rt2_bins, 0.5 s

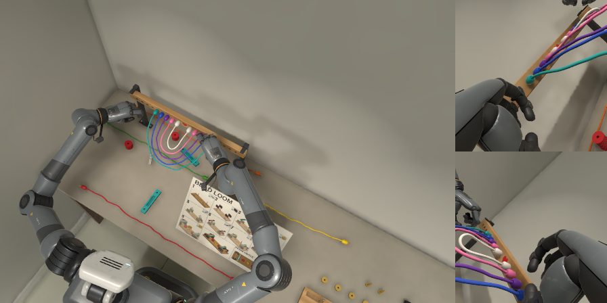R 645 28 305, 49 46 -74, 43 61 67, 7, tips 17 30 107, 25 62 109, 6 44 75, -13 40 67. L 667 358 222, 52 -24 -82, -60 58 -55, 7, tips 17 -30 107, 25 -62 109, 6 -44 75, -13 -41 67. Base. Camera 93 -249 1465, 43 14 -89, 43 -90 7

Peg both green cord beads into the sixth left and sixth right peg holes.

0 118 141 146 149 133 115 237 128 128 128 128 128 128 128 128 128 128 128 128 134 182 76 162 138 195 237 128 128 128 128 128 128 128 128 128 128 128 128 128 128 128
